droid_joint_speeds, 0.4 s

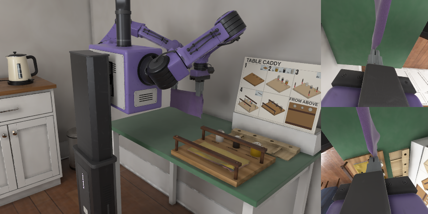R joints 131 27 55 113 -38 -79 1, 430 -81 230, 0 -1 -100, 100 -1 0, 2. L joints 132 33 53 115 -39 -80 -4, 431 114 229, 0 0 -100, -100 2 0, 2. Torso joints 780. Base. Camera -539 -1023 567, 58 76 -29, 79 -61 1

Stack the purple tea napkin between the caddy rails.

[-0.01, -0.01, 0.00, -0.01, 0.00, 0.00, 0.00, 0.97, 0.00, 0.01, 0.00, 0.00, 0.00, 0.00, -0.01, 0.97, 0.000, -0.048, 0.005, -0.570]
